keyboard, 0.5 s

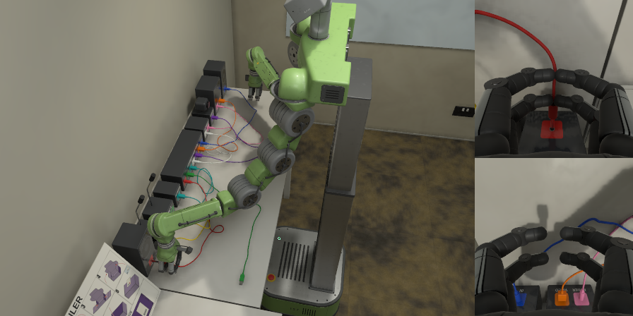R 44 1323 1822, 0 100 1, -23 0 -97, 14, tips 19 -15 131, 18 15 131, -18 15 131, -18 -15 131. L -297 1364 840, -1 100 0, -23 0 -97, 0, tips 18 8 131, 18 -6 132, -18 -8 131, -18 8 130. Base. Camera 2249, -3 70 72, 100 4 0

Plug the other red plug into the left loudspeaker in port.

L> a7 f1 w3 j1
